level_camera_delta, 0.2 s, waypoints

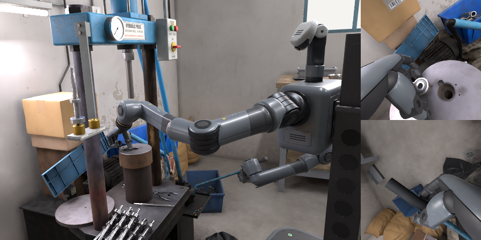R 323 655 1468, -18 0 98, 20 98 4, 17, tips 17 30 124, 25 63 125, 6 64 125, -14 64 121. L -259 412 1161, 10 99 8, 81 -3 -58, 27, tips 17 -17 108, 27 -76 109, 6 -44 75, -13 -40 66. Base. Camera 1168, -1 24 97, 100 4 0

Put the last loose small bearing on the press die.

R500499500500500500499t500500500i500500500m500500500r500500500 L500485495501500500501t500500500i500501500m500500500r500500500 B500500500
